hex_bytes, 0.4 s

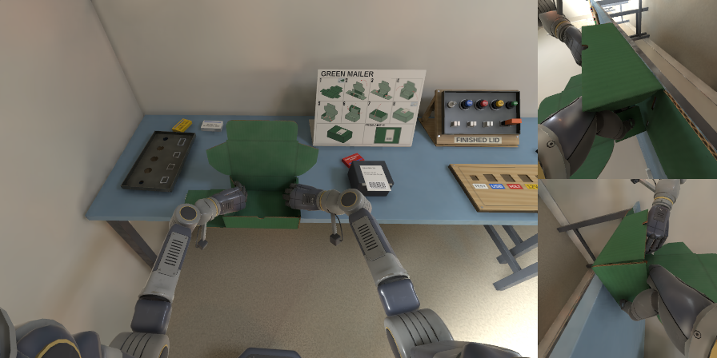R 94 676 490, -6 77 64, -99 -12 4, 10, tips 16 38 123, 21 63 124, 5 63 124, -12 63 121, -28 65 109. L -114 666 513, -4 49 87, -100 -1 -3, 0, tips 16 -40 123, 21 -55 126, 4 -51 126, -13 -49 122, -28 -48 109. Base. Camera 1503, 0 75 66, 100 0 0

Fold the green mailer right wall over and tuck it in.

82580E81B9B388C6BBFFF7EB77784F7FA82D81B7FF81B80D7FB81C8088008118007AE84877A800800800E417F989781D80277580F7FB7668117FE7778047EC79F8097FE7FF7FD
